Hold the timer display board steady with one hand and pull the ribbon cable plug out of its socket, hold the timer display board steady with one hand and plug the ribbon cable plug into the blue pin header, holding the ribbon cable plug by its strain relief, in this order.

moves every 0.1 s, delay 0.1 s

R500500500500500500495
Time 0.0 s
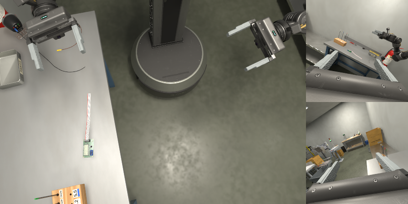C574 R437646315535507407407516466110e390682420 L560671336410507457456482588110e658684414

R500508496502501501500
R499520490504502502488
R498535482508503504500
R497547476510504505493
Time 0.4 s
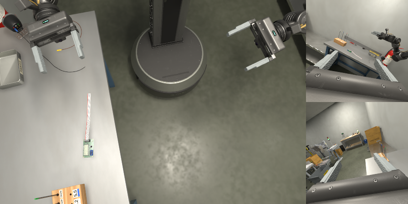C574 R436650313534511406407516468098e390683419 L560671336410507457456482588110e658684414

R497554473512505505500
R497557473512505505492
R497556473513505506500
R496557473513505506492
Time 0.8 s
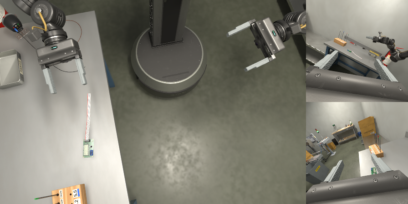C574 R435671303527527408404514476083e394687414 L560672336410507457456482588110e658684414

R496556473513505506500
R496557473513505506496
R496555473512505506500
R496555474512506506495
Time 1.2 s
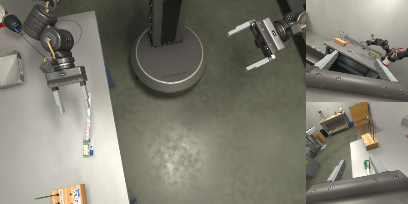C574 R434692292518544412402509484071e398690406 L560671336410507457456482588110e658684414

R496553476511505505500e521513477
R497552477511505505495
R498550478510504505500
R498548480509504504500
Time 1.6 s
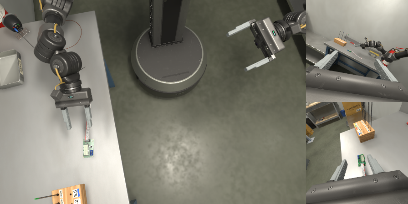C574 R433713283510557419400504491061e405695398 L560672336410507457456482588110e658684414

R498543483507503503500
R498535487505503502500e516507490
R499523491
R499511496501501501500
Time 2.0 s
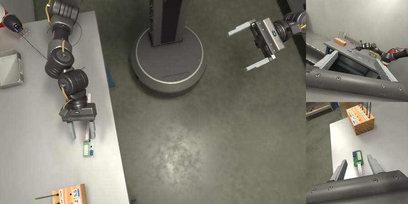C574 R432728276504565424400501495061e411697391 L560671335410507457456482588110e658684414

hold
hold
hold
R500501500500500500495
R502508500
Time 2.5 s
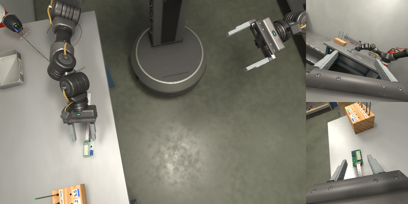C574 R432730276504565424400500495061e413698391 L560672336410507457456482588110e657684414

R503516499500500500492
R503520499
R502518499500500500497
R501515500
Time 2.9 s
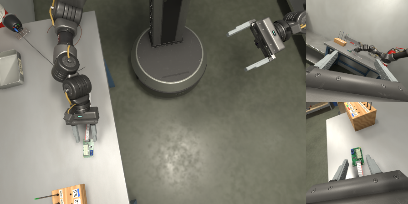C574 R433736275504565424400500495050e414699391 L560672336410507457456482588110e657684414

R500512500
R500508501
hold
hold
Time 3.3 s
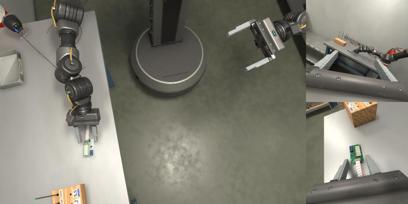C574 R433740275504565424400500495050e415700391 L560671336410507457456482588110e657684414

R500500500500500500460
R500500500500500500460
R500500500500500500460
R500500500500500500490
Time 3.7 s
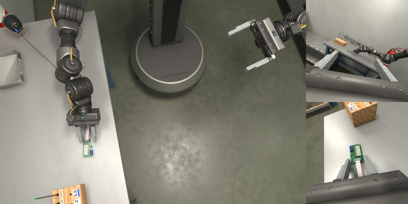C574 R433740275504565424400500495039e415700392 L560671336410507457456482588110e657684414

R500500500500500500490
R500500500500500500490
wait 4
R506490503499498499500
R512480506498496498500e497500505 L500500500500501500497
R519468511497493497500e494499506 L497501499500503498500
R525463514497491496500 L494503498500506495495
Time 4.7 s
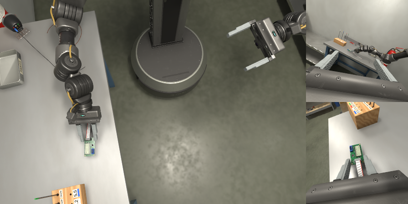C574 R436735277507564423400501492039e415700392 L560672336410507458457482589107e657684414

R532461518496489495500 L491505495500510492500
R538465521495486494500 L489506494500513490495
R545471525494484493500e494500512 L487507493500514490500
R549475527494482492500e498502513 L487507494500514490495
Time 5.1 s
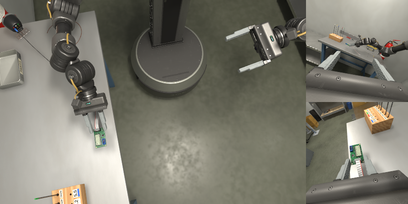C574 R449721284523558422403507476039e411699396 L556674334406517470468486594097e657680406

R552479530494482491500e501505514 L488507494500514489500
R553481531493481491500 L489506494500514489496
R553483532493481491500 L489507494500514489500
R553484532493481492500 L489507494500514489495
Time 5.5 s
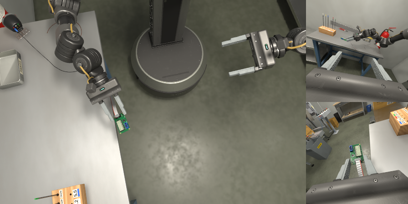C574 R468713296547548426412514454039e411700401 L551676331405529488484489598088e652671392

R553484532493481492500 L489507493500514489500
R553483533493481491500e511509507 L489507494500514489496
R552483533493481491500 L489507494500514489500
R551483533493481491500 L490507494500513489497
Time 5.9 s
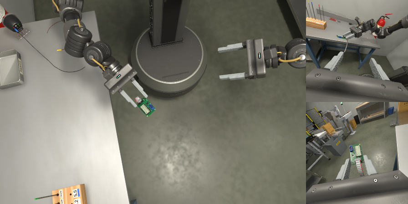C574 R488707308568536436428517433039e413702404 L547679329410542506501490600079e645660379

R552483533493481491500 L489507494500514489500
R550483533493481492500 L488508495500514489495
R551483534493481492500 L486510495500514489500e462458472
R549483533493482492500 L484512496500513490493e461458475
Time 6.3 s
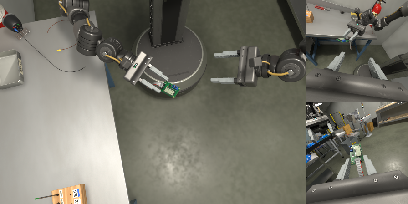C574 R508701321585522453449517416039e418706404 L543682327419554522518489598071e633647367

R543485529494484492500 L483514499500511491500e463466481
R533489524495487494500 L482515502500509493500e466479487
R519493514497492497500 L482516505
L483515506499502498500
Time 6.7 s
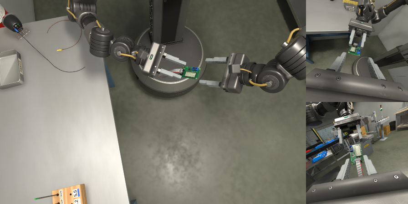C574 R523696331594511469468514406039e425709402 L536688326429562533531486594064e619634359

L486514507
L489510506500500500497
R500500500 L493506504
hold
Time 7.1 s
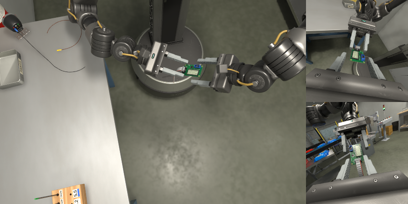C574 R524695332595511470469514406039e425709401 L531692329430563533531486594064e615637358

hold
hold
hold
hold
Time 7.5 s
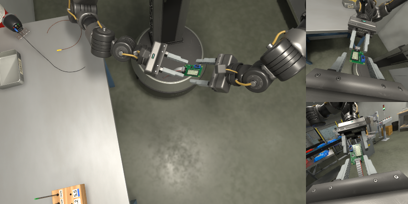C574 R523695332595511470469514406039e425709401 L531693329430563533531486594061e615637358

hold
hold
hold
hold
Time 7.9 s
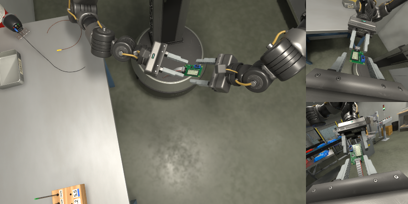C574 R523695332595511470469514406039e425709401 L531693329430563533531486594061e615637358

hold
hold
hold
hold
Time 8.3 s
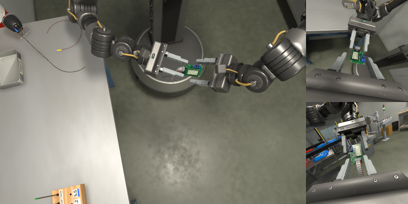C574 R523695332595511470469514406039e425709401 L531693329430563533531486594061e615637358

hold
hold
hold
hold
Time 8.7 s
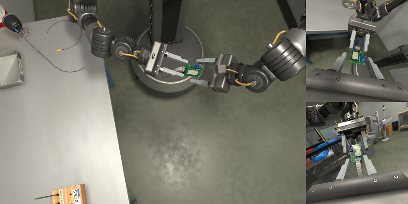C574 R523695332595511470469514406039e425709401 L531693329430563533531486594061e615637358

hold
hold
hold
hold
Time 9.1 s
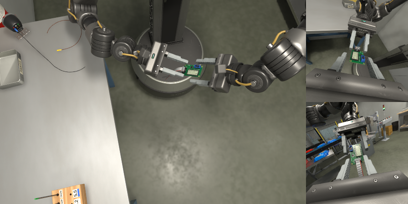C574 R523695332595511470469514406039e425709401 L531693329430563533531486594061e615637358

hold
hold
hold
hold
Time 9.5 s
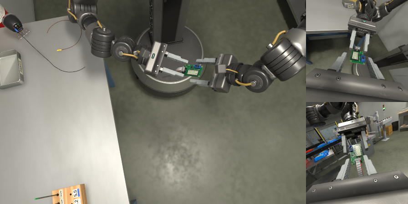C574 R523695332595511470469514406039e425709401 L531693329430563533531486594061e615637358

hold
hold
hold
hold
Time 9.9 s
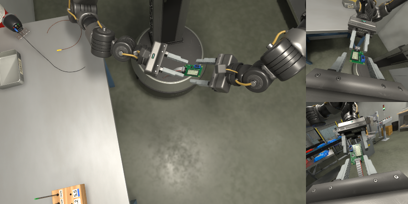C574 R523695332595511470469514406039e425709401 L531693329430563533531486594061e615637358

hold
hold
L496504503500500500495
L491508505500500500489
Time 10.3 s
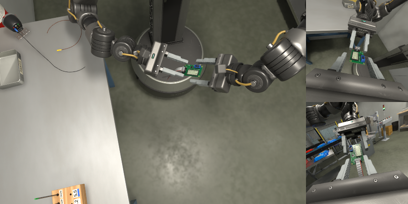C574 R523695332595511470469514406039e425709401 L531693329430563533531486594061e615637358

L487511507
L487510506
L491507504
L496503501500499500500
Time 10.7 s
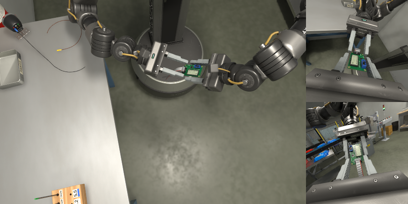C574 R523695332595511470469514406039e425709401 L526696331430563533531485594050e613641358

L500500500
L501500500500500501460
L501499500500500500460
L500500500500500500460
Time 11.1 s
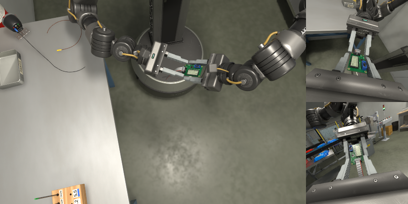C574 R524695332595511470469514406039e425709401 L526697331429563533531486594041e613641358

L500500500500500500490
L500500500500500500490
L500500500500500500490
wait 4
R501500501500500499510
hold
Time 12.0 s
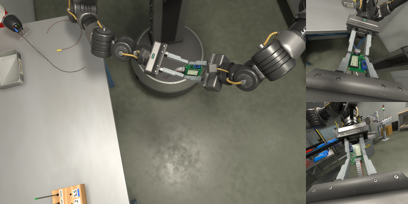C574 R523695332595511470469514406039e426709401 L526697331429563533531485594039e613641358

L500499500
hold
hold
hold
R499500500501499505500
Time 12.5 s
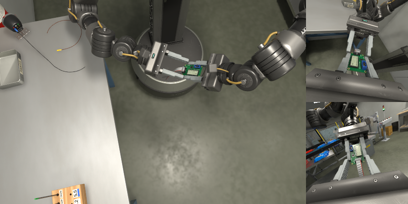C574 R524695332595510470469514406049e426709401 L526697331429563533531486594039e613641358

R499499500503498510497
R499498499505497515500
R499498500506497517500
R498499500507497519497e493474452
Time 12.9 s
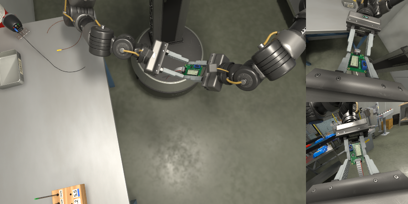C574 R523695332593524473469514406046e423706394 L526697331429563533531486594039e613641358

R498499500507497520493
R498498500507497520500e496462442
R498499500507497520497e495455441
R498499500507497520500e499450441
